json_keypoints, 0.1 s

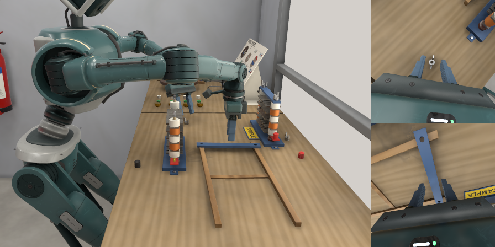R 518 -65 56, 0 0 -100, 5 100 0, 42. L 378 190 52, 25 -43 -87, -87 -50 0, 38. Base. Camera 338 -1173 490, 3 94 -34, 100 -2 1
{"right": {"points": [518.9, -65.2, 175.7, 516.7, -95.8, 55.6, 520.1, -33.8, 55.8]}, "left": {"points": [348.3, 241.4, 155.9, 353.1, 175.4, 51.7, 403.1, 204.1, 51.8]}, "base": [0.0, 0.0, 0.000]}

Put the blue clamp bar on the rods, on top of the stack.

{"right": {"points": [517.5, -64.9, 157.7, 515.6, -95.6, 37.6, 518.5, -33.6, 37.8]}, "base": [0.1, 0.0, 0.000]}
